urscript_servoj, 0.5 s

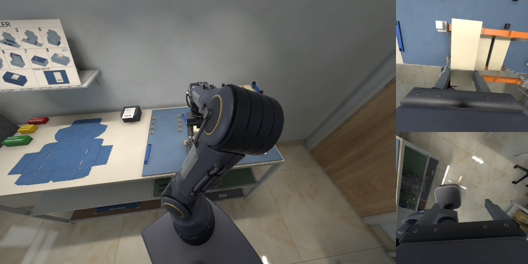R joints 11 3 18 82 -21 97 4, 390 -297 396, 0 0 -100, 0 -100 0, 110. L joints -60 35 -119 114 21 66 -5, 281 399 237, 0 0 -100, 86 -50 0, 53. Torso joints 575. Base. Head 53 49. Camera 19 62 726, 40 53 -75, 80 -61 0
servoj([0.1945, 0.0599, 0.3115, 1.4253, -0.3675, 1.6941, 0.0776]) # right
rq_move(0) # right
servoj([-1.0486, 0.6051, -2.0725, 1.9966, 0.3750, 1.1585, -0.0813]) # left
rq_move(132) # left
set_torso([0.575])
set_base([0.000, 0.000, 0.0000])
set_head([0.9206, 0.8500])

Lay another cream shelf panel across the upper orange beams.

servoj([-1.0281, 0.5925, -2.0410, 2.0129, 0.3829, 1.1250, -0.0818]) # left
rq_move(154) # left
set_head([0.9177, 0.8493])
